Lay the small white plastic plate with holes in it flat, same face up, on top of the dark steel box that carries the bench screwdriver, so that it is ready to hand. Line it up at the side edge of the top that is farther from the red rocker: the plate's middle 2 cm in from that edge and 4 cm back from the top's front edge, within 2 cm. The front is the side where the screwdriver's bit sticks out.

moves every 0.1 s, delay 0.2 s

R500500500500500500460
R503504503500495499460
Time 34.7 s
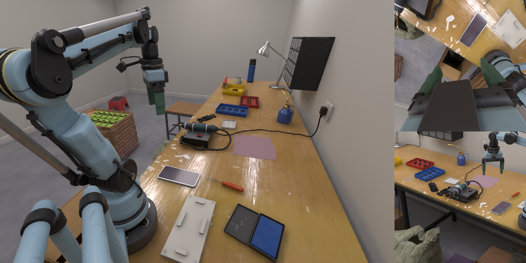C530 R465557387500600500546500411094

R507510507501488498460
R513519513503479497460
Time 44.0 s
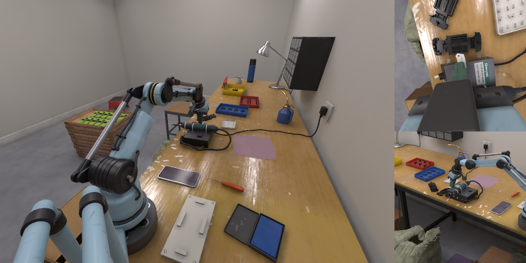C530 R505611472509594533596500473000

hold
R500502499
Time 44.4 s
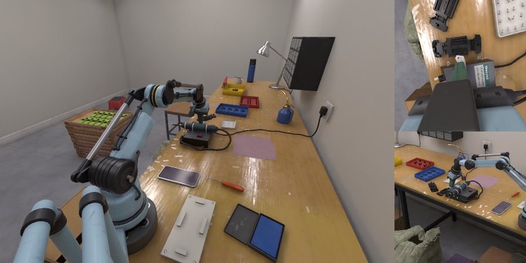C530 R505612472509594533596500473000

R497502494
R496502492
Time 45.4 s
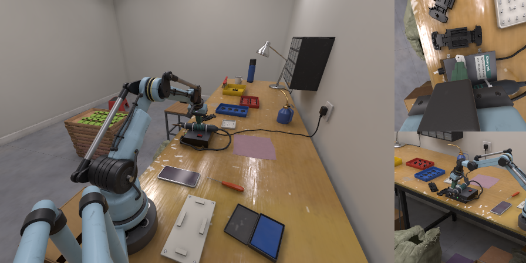C530 R502612467509594533596500473000

R500493499500500500538
R499483499
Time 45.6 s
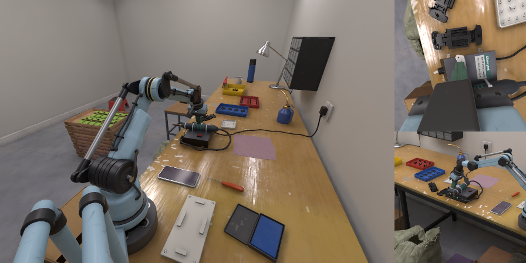C530 R502612467509594533596500473000

R499471497
R498463495
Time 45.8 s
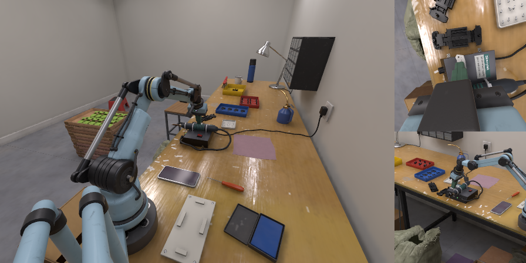C530 R502608467509594533596500473000

R497460491
R496461489
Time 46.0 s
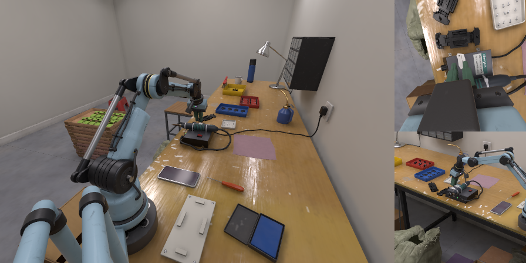C530 R502601466509594533596500473029

R496470488
R496479489
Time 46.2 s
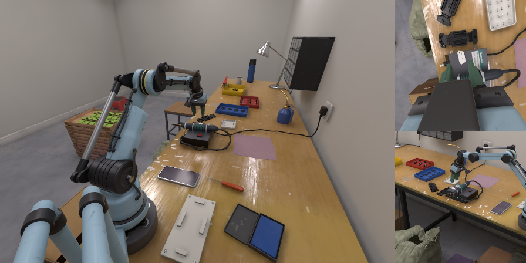C530 R501593464509594533596500473038

R497489493
R499496498
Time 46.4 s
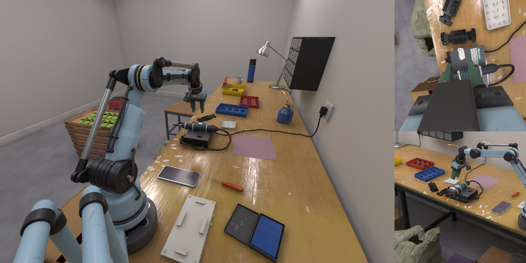C530 R500588461509594533596500473038

hold
hold
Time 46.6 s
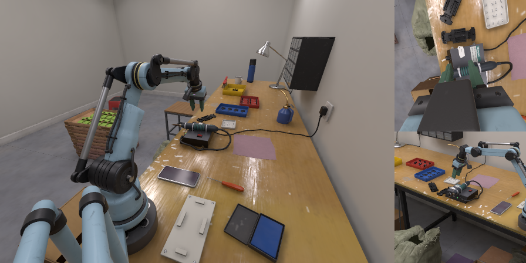C530 R500587461509594533596500473038

hold
hold
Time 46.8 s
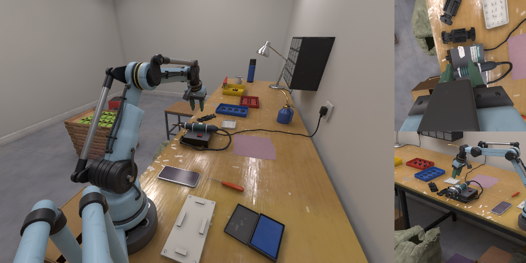C530 R500587461509594533596500473038

hold
hold
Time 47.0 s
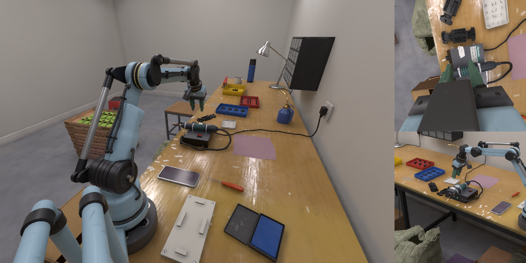C530 R500587461509594533596500473038

hold
hold
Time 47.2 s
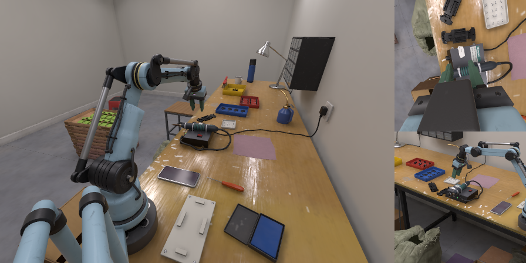C530 R500587461509594533596500473038

hold
hold
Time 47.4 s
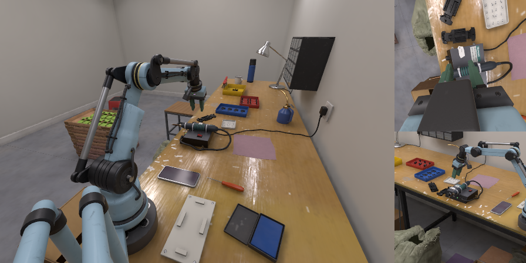C530 R500587461509594533596500473038

done
